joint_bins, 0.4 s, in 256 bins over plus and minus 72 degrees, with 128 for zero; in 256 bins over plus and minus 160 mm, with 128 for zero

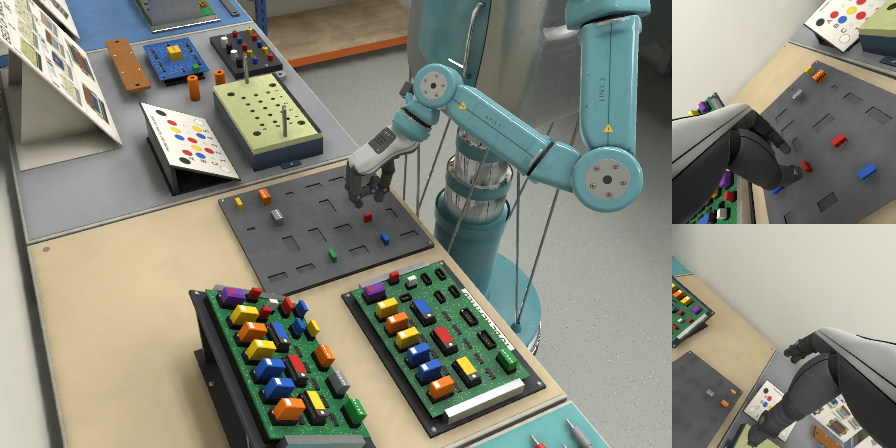R joints 123 2 -87 89 -101 92 -94, 467 69 393, 0 0 -100, 100 0 0, 96, tips 15 -12 123, 21 106 124, 4 106 125. L joints 18 41 -45 134 6 -89 58, 378 179 53, 0 1 -100, -100 -3 0, 11, tips 15 -29 125, 15 -65 126, 6 -44 74. Torso joints 329. Base. Camera 806 944 780, -32 -67 -67, -91 42 1

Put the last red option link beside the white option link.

128 128 128 128 128 128 128 255 128 128 128 128 128 128 128 128 128 127 128 127 127 127 132 127 29 128 128 128 128 128 128 128 128 128 128 128 128 128
